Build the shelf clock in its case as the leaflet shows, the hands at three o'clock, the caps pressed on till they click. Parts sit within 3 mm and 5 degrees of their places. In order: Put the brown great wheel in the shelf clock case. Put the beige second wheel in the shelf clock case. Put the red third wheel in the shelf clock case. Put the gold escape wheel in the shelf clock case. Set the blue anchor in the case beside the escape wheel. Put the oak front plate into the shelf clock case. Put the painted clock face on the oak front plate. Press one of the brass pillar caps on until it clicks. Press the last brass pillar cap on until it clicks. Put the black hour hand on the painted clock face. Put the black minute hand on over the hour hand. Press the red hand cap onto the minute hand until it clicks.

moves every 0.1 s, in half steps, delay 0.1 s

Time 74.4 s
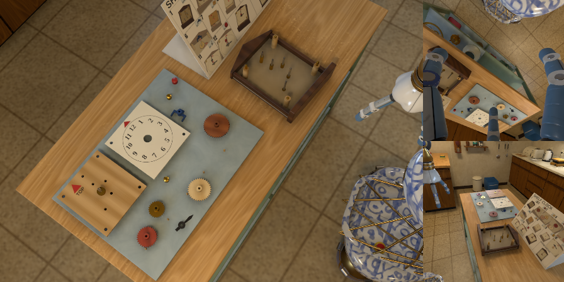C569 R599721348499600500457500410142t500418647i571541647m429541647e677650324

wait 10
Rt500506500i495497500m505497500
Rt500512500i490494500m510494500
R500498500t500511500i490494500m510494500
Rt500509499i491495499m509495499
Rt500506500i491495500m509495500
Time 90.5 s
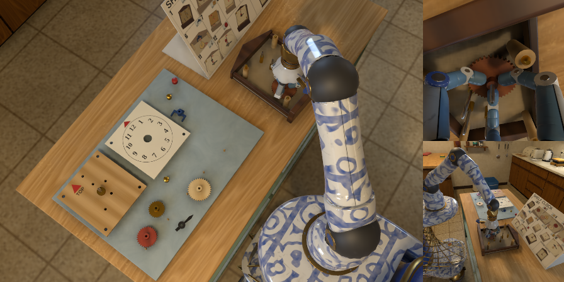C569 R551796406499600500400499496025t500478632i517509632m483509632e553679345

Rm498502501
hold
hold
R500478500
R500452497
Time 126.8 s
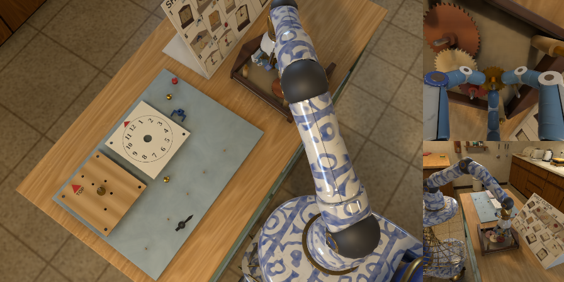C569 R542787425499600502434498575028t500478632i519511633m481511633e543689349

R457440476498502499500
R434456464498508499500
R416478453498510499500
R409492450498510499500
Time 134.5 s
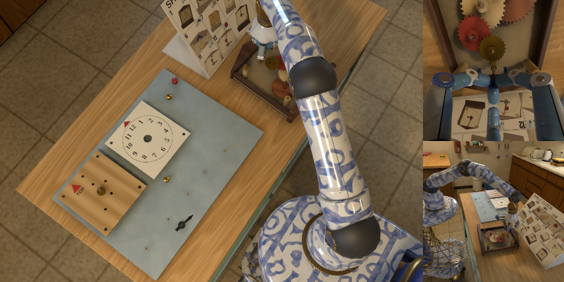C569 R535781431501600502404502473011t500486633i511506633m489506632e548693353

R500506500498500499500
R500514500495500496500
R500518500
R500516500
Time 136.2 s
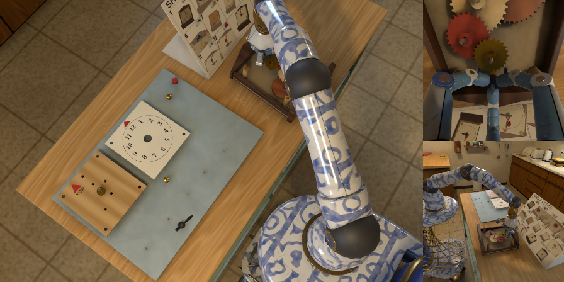C569 R535790431503600500404503473014t500484633i512507633m486507633e546699356

Rt500497499i503501499
Rt500494500i507504500m494504500
Ri506504500m495504500
hold
hold
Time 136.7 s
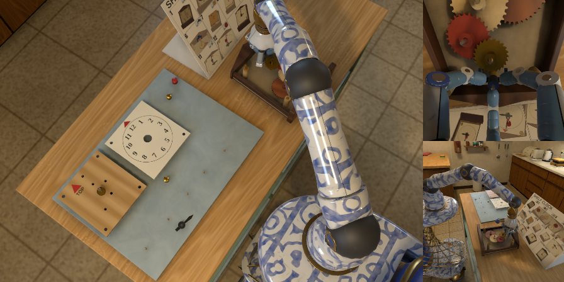C569 R535790431503600500404503473027t500478632i518510632m481510632e547698356

hold
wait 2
Rt500506500i496498500m504498500
hold
Rt500505500i496498500
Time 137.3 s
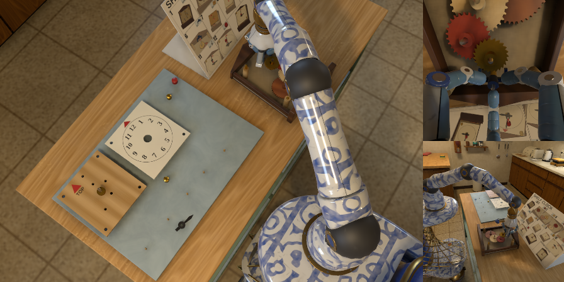C569 R535790431503600500404503473022t500482633i517510632m483510632e546698356

Rt500504500i496498500m504498500
Rt500503500i496498500m504498500
Rt500504500i496498500m504498500
Rt500499500i496497500m504498500
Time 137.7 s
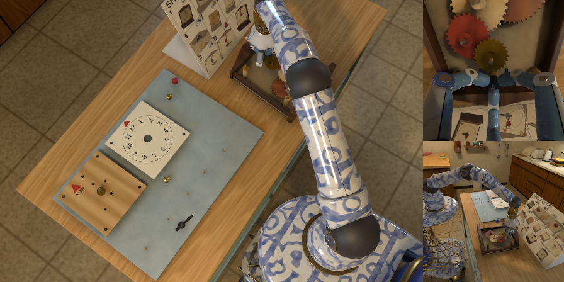C569 R535790431503600500404503473013t500486633i513507633m487508632e547698356

Ri498499500m499500500
Rt500502498i497498498m503498498
Rt500506496i494497495m506496495
Rt500506497
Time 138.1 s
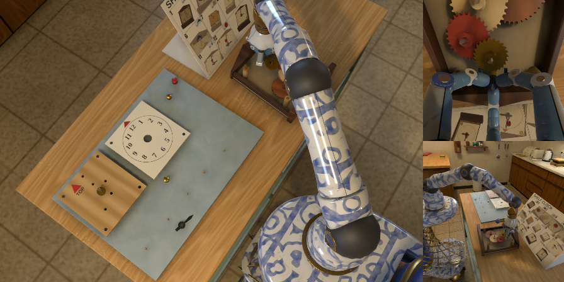C569 R535790431503600500404503473012t500486632i511506632m487507632e546698356

Ri495497496
Rm505497497
hold
hold
R500500500500490500500
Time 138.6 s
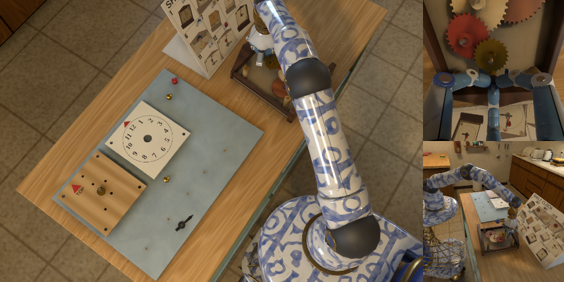C569 R535790431503600500404503473011t500486632i511507632m488507632e546698356

R500502500499484502500
R500500500499488502500
hold
R500500500
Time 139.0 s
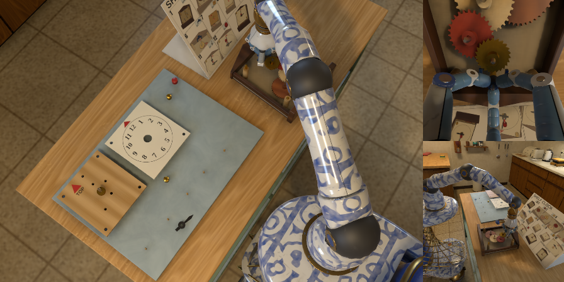C569 R535790431502600500406502466011t500487632i511507632m488507632e547699356

hold
Rt500503499i497497498m504497498
Rt500501499i499499499m501499499
Rt500499500i501500500m499500500
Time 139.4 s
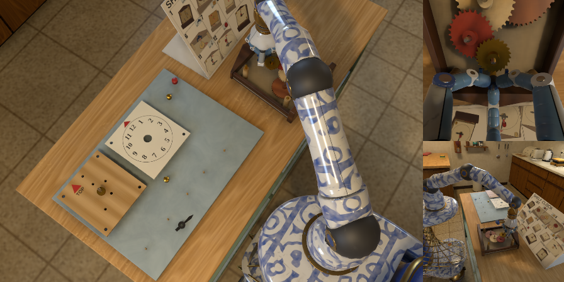C569 R535790431502600500406502466011t500486632i511507632m488507632e547699356

Rt500499500i501501500m499501500
Rt500498500i501501500m498501500
Rt500497500i502501500m498501500
Rt500494500i506503500m495503500
hold
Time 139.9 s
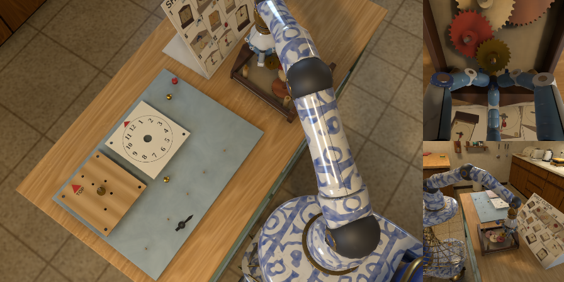C569 R535790431502600500406502466017t500483632i513508632m485509632e547699356

Rt500496500
Ri502501500
hold
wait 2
R500476500t500496500i504502500m496502500
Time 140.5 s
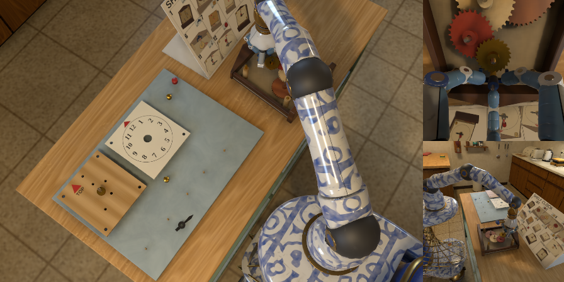C569 R535790431502600500406502466027t500478632i518511632m481511632e547699356

R497454497e492480488
R485442484500504500500e486468477
R464442469500508500500e482458469
R445458450498518499500
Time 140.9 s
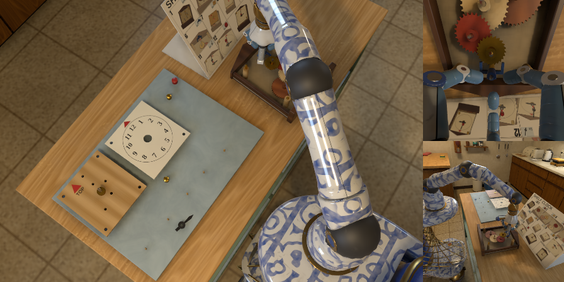C569 R532780429502600500405502468035t500474632i522513632m478513632e545692351

R432478435498528499500
R423492427500532500500
R420498425500530500500
R420500425500530500500
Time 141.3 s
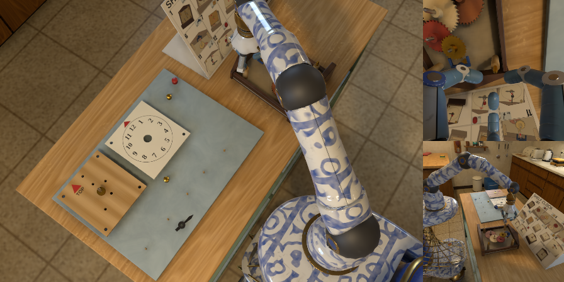C569 R516776415502600501401502488036t500474632i522513632m477513632e536683341

R420500425500530500500
R420500425500528500500
R421498426500528500500
R421500426500530500500
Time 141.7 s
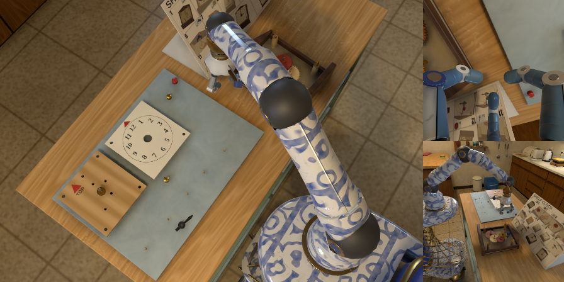C569 R498776398502600501401502510036t500474632i522513632m477513632e528679330

R420500425499530502500
R418500426499528502500
R418500426500528500500e460502452
R421500426500530500500e460506452
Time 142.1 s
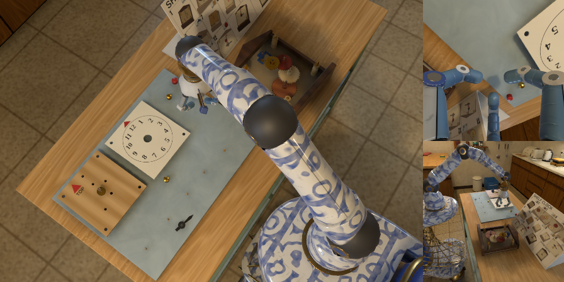C569 R480776382501600501405501532036t500474632i522513632m477513632e520678320

R420500425500530500500
R421498426500528500500
R420500425500528503500
R420500428500530503500
